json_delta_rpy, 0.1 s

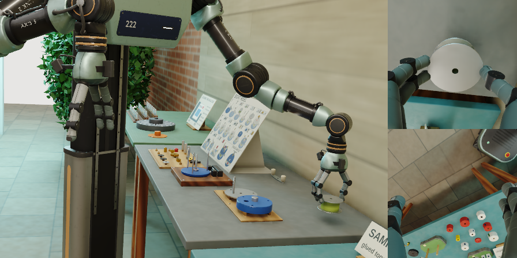R 384 -369 349, 2 0 -100, -50 87 -1, 126, tips 0 -75 146, 12 74 147, -12 74 147. L 512 450 82, 0 0 -100, 46 89 0, 66, tips 0 46 145, 12 -37 147, -12 -38 147. Base. Camera 1141 -884 519, -67 72 -18, 72 69 7

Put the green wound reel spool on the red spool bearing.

{"left": {"position": {"x": -6.5, "y": -9.7, "z": 5.9}, "grip": 0.41}}
